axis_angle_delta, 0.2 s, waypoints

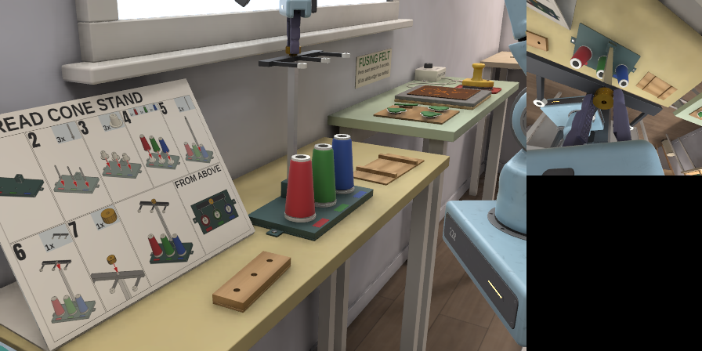R 450 -256 316, 0 0 -100, 10 -99 0, 27. Camera 504 806 420, 0 -95 -32, -100 0 -1

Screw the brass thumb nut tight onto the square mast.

position: -0.4 0.1 0.0; rotation: 0.01 0.00 -1.00 18.8; gripper: 0.0
